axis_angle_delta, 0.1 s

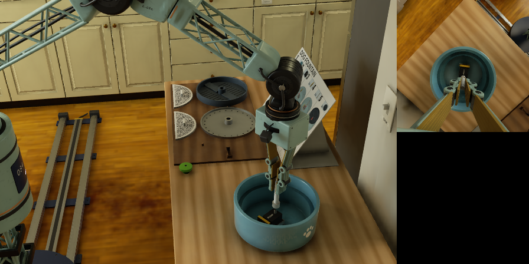R 952 -345 157, 0 0 -100, -58 81 0, 12. Base. Camera 649 -1434 1079, 6 83 -55, 99 -10 -3

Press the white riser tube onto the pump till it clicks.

position: -0.1 0.0 -1.1; gripper: 0.0
base: 0.0 0.0 0.0
